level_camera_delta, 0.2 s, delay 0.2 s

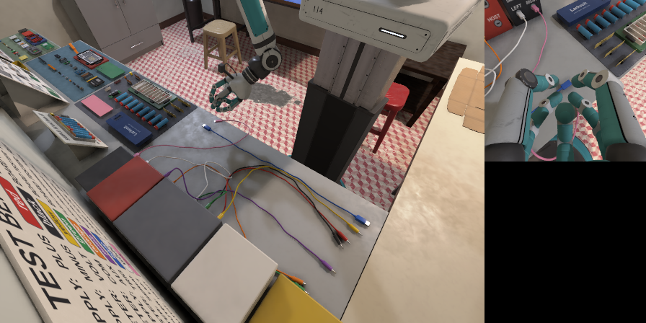R -108 557 678, -75 64 -18, 37 62 69, 25, tips 0 -29 147, 27 -9 146, 7 10 146, 12 -17 93, -12 -4 147. Base. Camera 669, -2 80 60, 100 3 0

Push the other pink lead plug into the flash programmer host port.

R499500501500500500500t500500500i500500500m500500500r500500500l500500500 B497527500
